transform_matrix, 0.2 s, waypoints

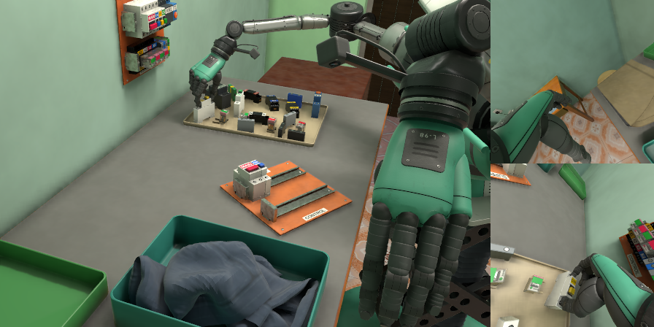R 628 -429 68, 13 -12 -98, 69 73 0, 25, tips 15 18 124, 15 74 125, 6 43 74, -10 40 66, -22 39 59. L 471 577 326, -1 1 -100, -42 -91 -1, 96, tips 15 12 123, 21 -106 124, 4 -106 125, -13 -107 122, -28 -104 102. Base. Camera 641 903 628, -9 -86 -50, -100 8 4
right matrix: -0.715 0.687 0.128 0.628 0.676 0.726 -0.123 -0.429 -0.177 -0.001 -0.984 0.068; gripper: 0.025; thumb: 0.015 0.018 0.124; index: 0.015 0.074 0.125; middle: 0.006 0.043 0.074; ring: -0.010 0.040 0.066; little: -0.022 0.039 0.059
left matrix: 0.907 -0.420 -0.006 0.471 -0.420 -0.907 0.009 0.577 -0.009 -0.005 -1.000 0.326; gripper: 0.096; thumb: 0.015 0.012 0.123; index: 0.021 -0.106 0.124; middle: 0.004 -0.106 0.125; ring: -0.013 -0.107 0.122; little: -0.028 -0.104 0.102
base: 0.000 0.000 0.000

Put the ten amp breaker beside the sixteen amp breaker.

right matrix: -0.715 0.687 0.129 0.628 0.676 0.726 -0.122 -0.429 -0.178 0.000 -0.984 0.080; gripper: 0.009; thumb: 0.016 0.035 0.121; index: 0.017 0.055 0.121; middle: 0.006 0.043 0.071; ring: -0.010 0.041 0.063; little: -0.021 0.039 0.057
